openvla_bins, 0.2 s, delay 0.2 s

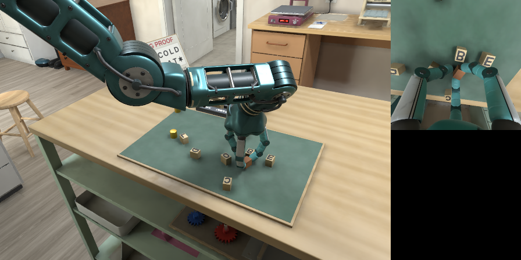R 124 71 710, 6 83 55, 64 39 -66, 22, tips 0 -16 151, 18 10 152, -19 11 152. Base. Camera 494, -6 -83 -55

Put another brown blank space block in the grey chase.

128 117 129 124 115 128 13 128 128 128 128 128 128 128 128 128 128 128 128
